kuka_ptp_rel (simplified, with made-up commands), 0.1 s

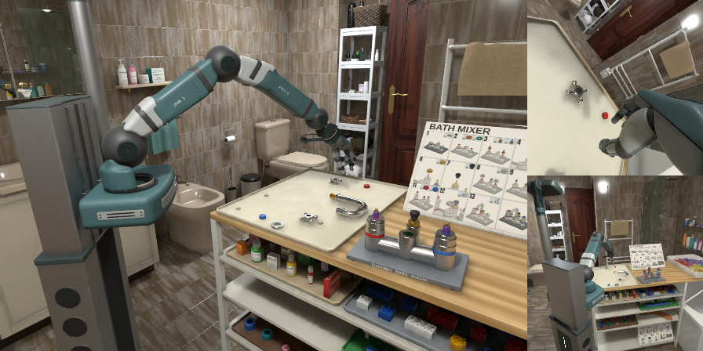R joints -21 49 77 11 -26, 734 256 973, 23 -20 -95, 75 66 5, 21, tips 16 22 124, 15 72 125, 6 44 74. Torso joints 671. Base. Camera 358 -923 1359, 6 95 -31, 100 -8 -4

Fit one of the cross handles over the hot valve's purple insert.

PTP_REL {A1 -1.71, A2 1.67, A3 -2.07, A4 0.44, A5 -2.52}
